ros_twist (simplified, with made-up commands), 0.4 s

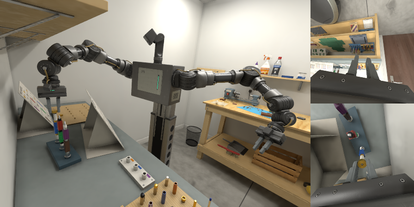R 667 -170 1067, 0 0 -100, 96 -27 0, 24. L 95 701 975, 59 -32 -74, 54 84 7, 22. Base. Camera 917 616 1341, -79 -55 -28, -59 80 9

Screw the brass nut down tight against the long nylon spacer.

right_twist: {linear: {x: -0.001, y: 0.000, z: 0.000}, angular: {x: 0.00, y: 0.00, z: -1.93}}
right_gripper: {position: 0.016}
left_twist: {linear: {x: 0.000, y: 0.000, z: 0.000}, angular: {x: 0.00, y: 0.00, z: 0.00}}
left_gripper: {position: 0.022}
cmd_vel: {linear: {x: 0.000, y: 0.000}, angular: {z: 0.000}}
